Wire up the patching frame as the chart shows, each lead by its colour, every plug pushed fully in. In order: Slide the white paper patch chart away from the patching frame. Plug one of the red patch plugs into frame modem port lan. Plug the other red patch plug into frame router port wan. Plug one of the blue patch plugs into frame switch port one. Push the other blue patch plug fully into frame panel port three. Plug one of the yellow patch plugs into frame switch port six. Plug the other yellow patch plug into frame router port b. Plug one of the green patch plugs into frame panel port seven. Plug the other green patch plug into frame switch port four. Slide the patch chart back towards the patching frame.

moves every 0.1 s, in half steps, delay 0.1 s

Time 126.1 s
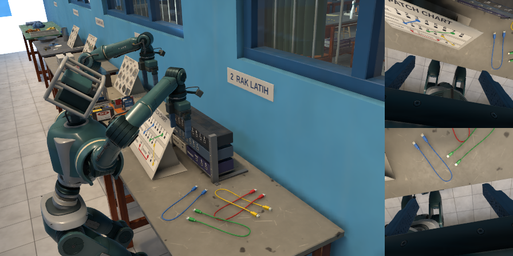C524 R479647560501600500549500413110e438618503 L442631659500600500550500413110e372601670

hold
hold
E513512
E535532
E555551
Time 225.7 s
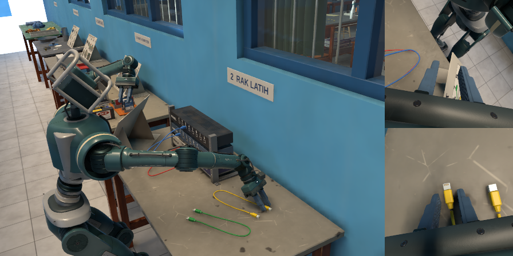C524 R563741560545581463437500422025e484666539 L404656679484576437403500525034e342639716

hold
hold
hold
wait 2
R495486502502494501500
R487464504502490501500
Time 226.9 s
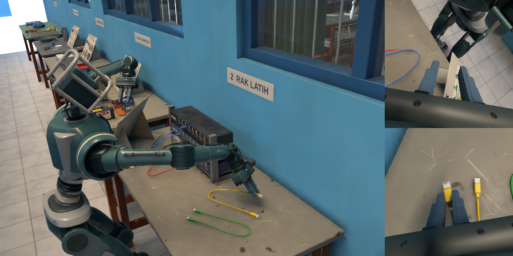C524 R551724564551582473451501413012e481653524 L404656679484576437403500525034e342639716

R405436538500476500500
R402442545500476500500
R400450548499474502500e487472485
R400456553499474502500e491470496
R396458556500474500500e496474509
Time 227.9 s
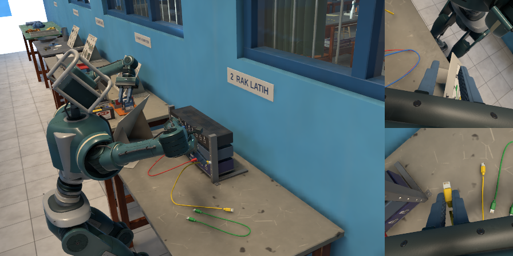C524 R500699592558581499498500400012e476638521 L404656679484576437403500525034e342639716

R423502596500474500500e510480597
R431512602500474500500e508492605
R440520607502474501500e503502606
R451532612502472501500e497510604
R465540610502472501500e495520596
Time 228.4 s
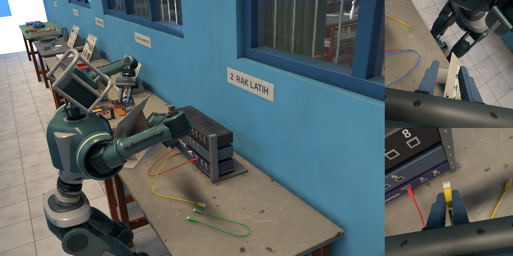C524 R480700618558581512521500402012e478634547 L404656679484576437403500525034e342639716

R503542593500474500500e500530563
R536538576502476501500e505534530
R545524549502480501500e506524505
R536510527501486498500e504510496
R524500510
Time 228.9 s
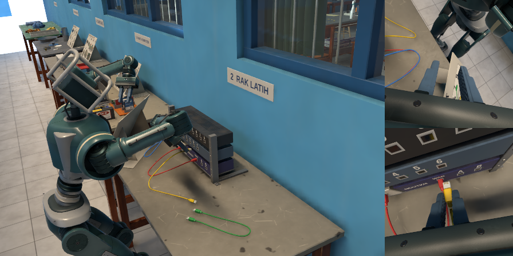C524 R481709641553581524542500409012e478640562 L404656679484576437403500525034e341639716

R513500504
hold
hold
hold
hold
R504500502
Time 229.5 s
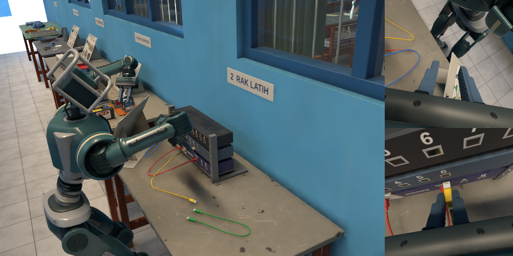C524 R485710643553580526544500410012e479641561 L404656679484576437403500525034e341639716

R507500504
R507502504501498498500
R510502503
R510504503
R510504503
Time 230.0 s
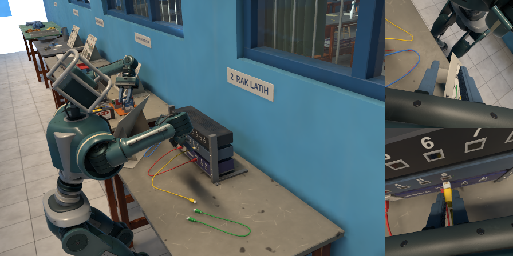C524 R486710643554580527545500411012e479641561 L404656679484576437403500525034e341639716

R509504504
R509502504
R511500505
R511498505
R513498506
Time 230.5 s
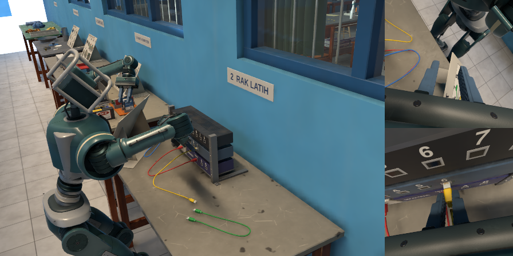C524 R489711644553580527545500411012e479642562 L403656679484576437403500525034e341639716

R514498507
R516498508
R520498510
R521498511
R521498511
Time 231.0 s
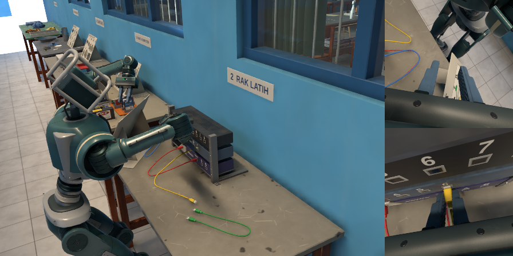C524 R490711645553581526545499411012e479643562 L403656679484576437403500525034e341639716

R523498512
R529498514
R532498516
R504504502500500500500
hold
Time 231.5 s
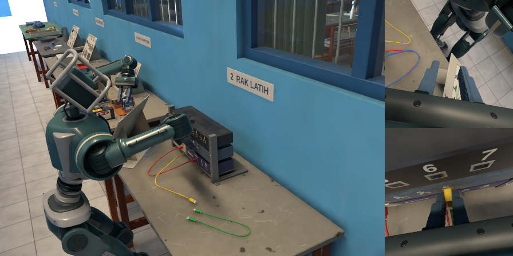C524 R491711645551582525545499411012e479643562 L403656678484576438403500525034e341639716

hold
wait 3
R502502501
hold
hold
hold
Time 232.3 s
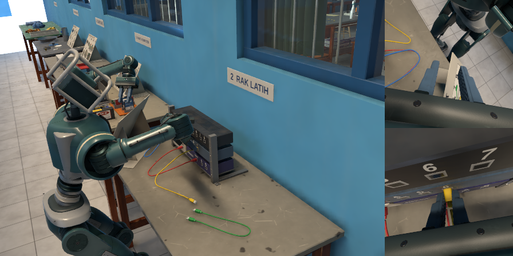C524 R491711645552582525546499411012e479643562 L404656679484576437403500525034e341639716

R500500500
hold
hold
hold
R500500500500500500511
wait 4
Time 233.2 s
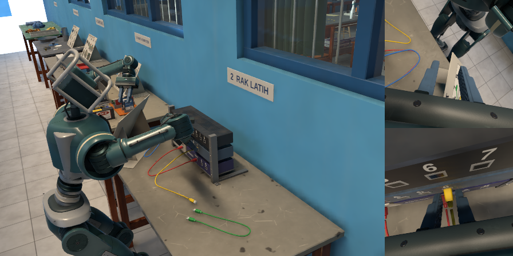C524 R491711645552582525546499411023e479643562 L404656679484576437403500525034e341639716

R495494497
R487488494500502500500
R480482486500510500500
R474478476499520502500
R471484445499536502500
R473498411499550502503e501486480
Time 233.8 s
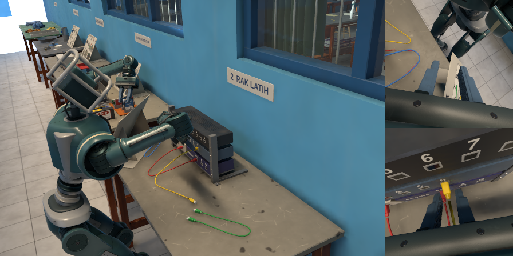C524 R487707642553582522539499408023e479641562 L404656679484576437403500525034e341639716

R485520387498558504500e505494467
R496536377500560504503
R501546377500562504500
R501550377500562504500
R499550377500560504500e511526443
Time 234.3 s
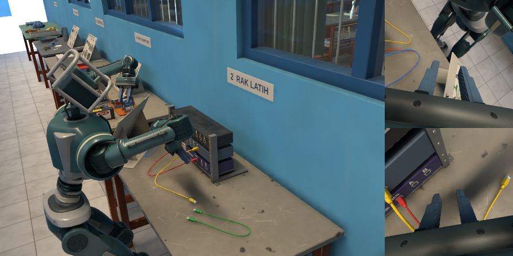C524 R483713614554584494489500401027e481642552 L404656679484576437403500525034e342639716

R498550378499560502500e509522437
R497554394501558503500
R496560413500556504500
R497552447501544503500
R498540477500530500500
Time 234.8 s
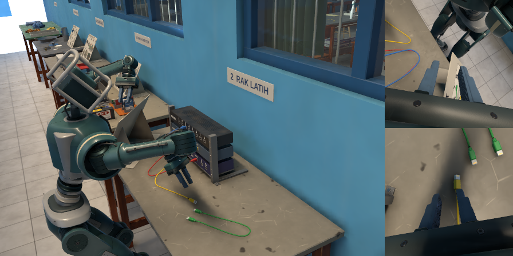C524 R482727585541586469440500420027e483650538 L404656679484576437403500525034e341639716

R499522493500516500500
hold
hold
R503500499509498491500
R505504498518498482500
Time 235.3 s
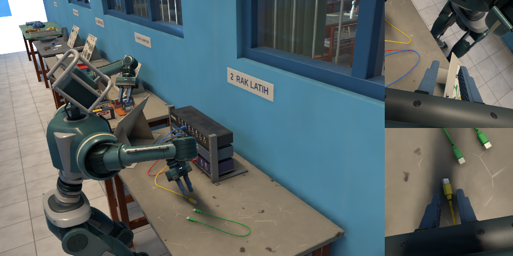C524 R482732582536586464429500430027e483654537 L404656679484576437403500525034e342639716

R504506496522498478500
R504510496522498478500e498530463
R505512498524498479500e496544458
R506516496522500482500e494554459 Le500498500
R505522498513500487500e494556468
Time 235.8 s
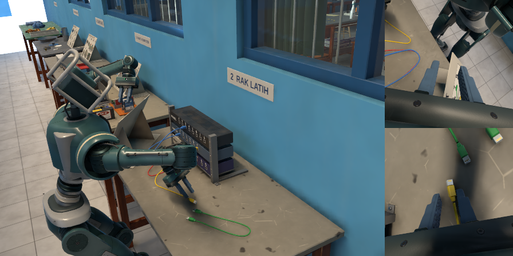C524 R483734581553583480433527431027e482660529 L404656679484576437403500525034e341639716

R507528499e496546482
R506522501e496530494
R504514500e497520492
hold
hold
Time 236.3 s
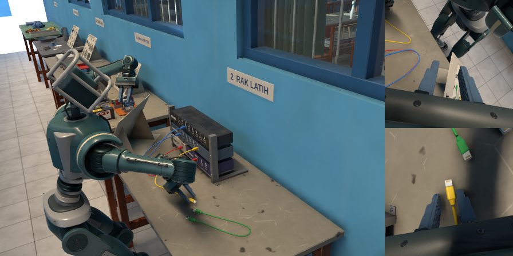C524 R485740581558580485435535433027e481670525 L404656679484576437403500525034e341639716

hold
R502506501500500500485
R504510502
hold
R505506503499500502500
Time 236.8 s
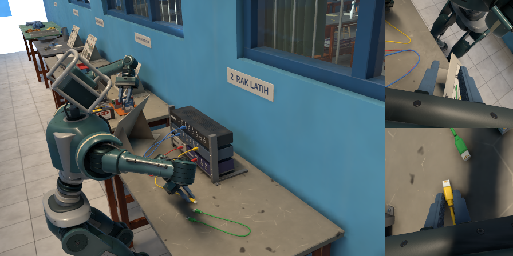C524 R484740581558580485435534433013e481671524 L403656679484576437403500525034e341639716

R504508502491500509500
R504510502483500516500
R502510501480500521500
R502512501478500522500
R500512500478498522500
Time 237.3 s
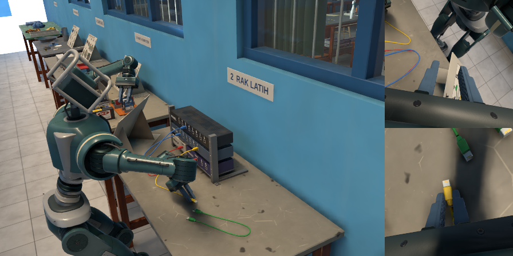C524 R485741581547584475431518430013e482670528 L403656679484576437403500525034e341639716

R498512499480498521493
R498510499488500514493
R498510499495500506494
hold
hold
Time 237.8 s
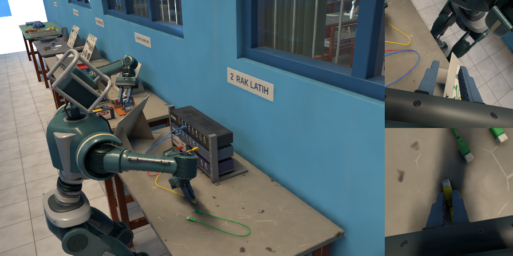C524 R485742582538585464430501429012e483670533 L403656679484576437403500525034e341639716

hold
R498496499501490503500e501484494
R498478504499478502500
R496450521500462500500
R490432542500450500500
R485436566498442499500
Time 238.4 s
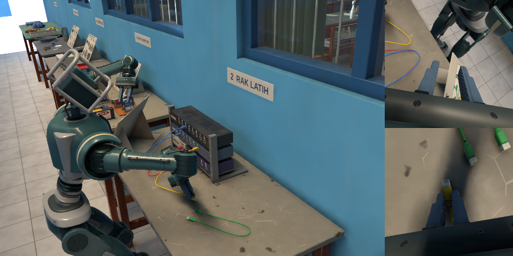C524 R485737583542586470442501419012e483666532 L404656679484576437403500525034e341639716

R485454584498442499500
R488468597501442498500e503474553
R491480603501442498500e503478553
R507498597500442500500e501488538
R525514593500440500500
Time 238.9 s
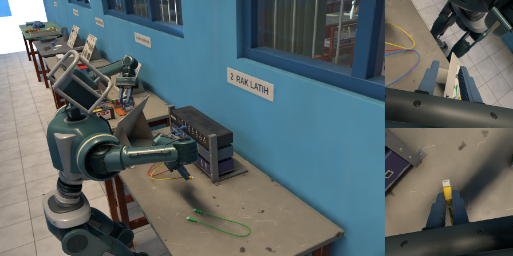C524 R482725605553585495491500400012e484658543 L404656679484576437403500525034e342639716

R545522576503442499500
R553516560503446499500
R547508537503460499500
R532504521503474499500
R518502509500488500500
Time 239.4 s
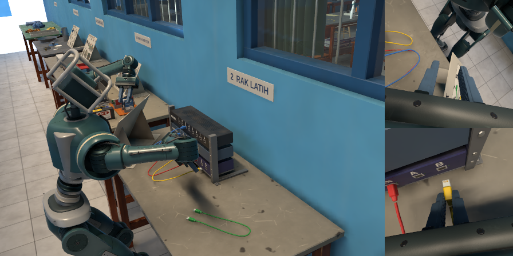C524 R492728624549585521539500408012e484659544 L404656679484576437403500525034e341639716

R510502503500496500500
R504500502
hold
hold
hold
R503502499e500494500
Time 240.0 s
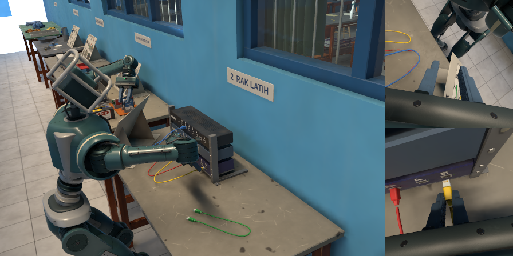C524 R495728625548584524545500411012e484659542 L404656679484576437403500525034e341639716

R505502498
R505502498499500497500
R504500500
R504502502
R505502503
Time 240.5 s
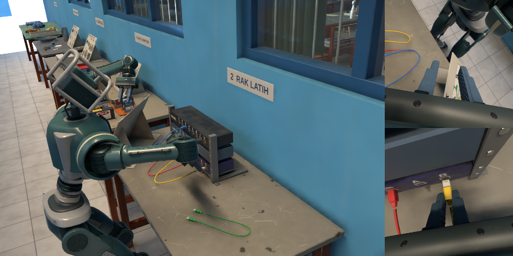C524 R496729625549584524545499411012e484659543 L404656679484576437403500525034e341639716

R507504504
R509502504
R509500504
R513500506
R518500509
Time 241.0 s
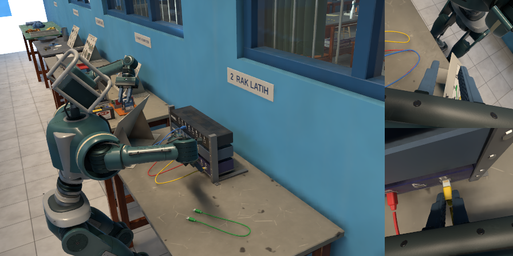C524 R497729626548584523545499410012e484659543 L403656679484576437403500525034e341639716

R521500511
R525500512
R530500515
R504504502500500500500
hold
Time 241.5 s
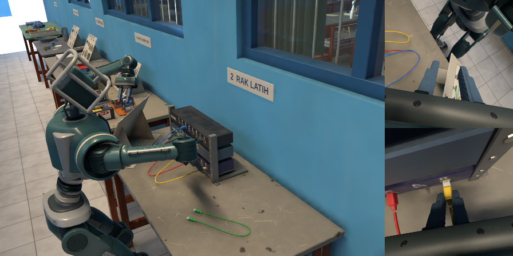C524 R497729626546586522544499410012e484659544 L403656678484576438403500525034e341639716

hold
hold
hold
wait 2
R507502504
R511502505
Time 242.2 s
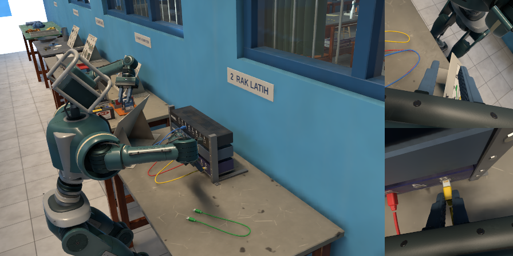C524 R497729626547585522544499410012e484659543 L403656679484576437403500525034e341639716

R514502507
R520504510
R523504512
R527504513
R532504516
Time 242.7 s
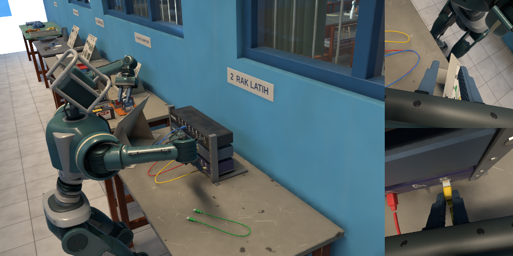C524 R497729626545587521544499410012e484659544 L403656678484576438403500525034e341639716

R536504518
R504504502501500498500
R504504502504500497500
R502504501502500496500
R502504501
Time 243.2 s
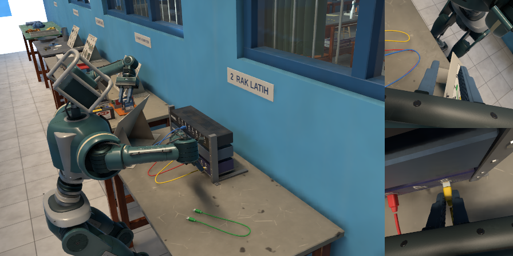C524 R497729626546586522544499410012e484659544 L404656679484576437403500525034e341639716

hold
hold
R504504502501500498500
R507504504
R511502505
R514502507
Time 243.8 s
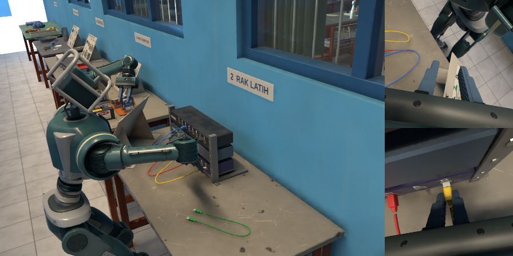C524 R497729626547585522544499410012e484660544 L403656679484576437403500525034e341639716

R516502508
R518502509
R521502511
R521502511
R521502511
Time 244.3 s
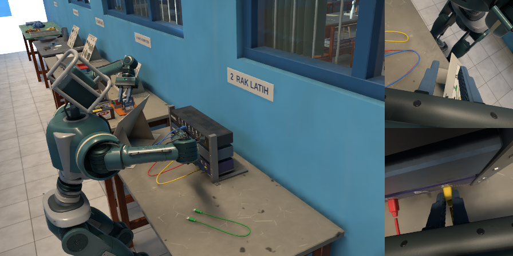C524 R499729627546586521544499410012e484660545 L403656679484576438403500525034e341639716

R527502513504500497500
R529502514
R504504502500500500500
R504504502502500496500
hold
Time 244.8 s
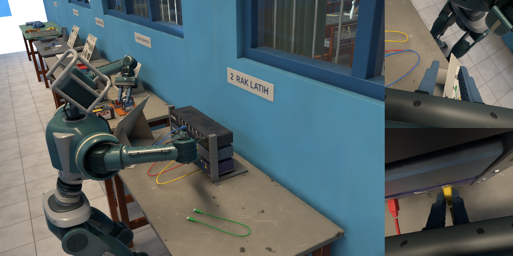C524 R499729627545587521544498410012e484660545 L403656679484576438403500525034e341639716

hold
hold
hold
R502502501
hold
hold
hold
R500500500
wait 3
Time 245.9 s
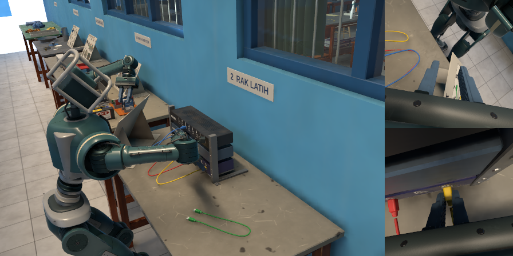C524 R499729627546586521545498410012e484660544 L404656679484576437403500525034e341639716

hold
R500500500500500500511
hold
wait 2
R496498498
R491492496503500499500
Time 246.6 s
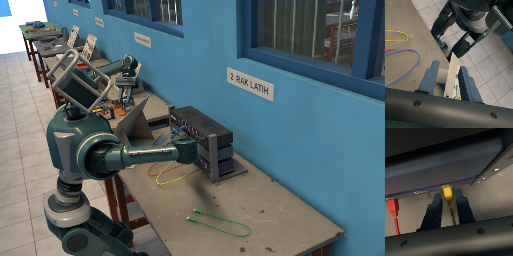C524 R499729627546586521545498410023e484660544 L404656679484576437403500525034e341639716

R487484494503496499500
R484482492501486498500
R478480482501470498500
R471476468501454498500
R473476451501444498500
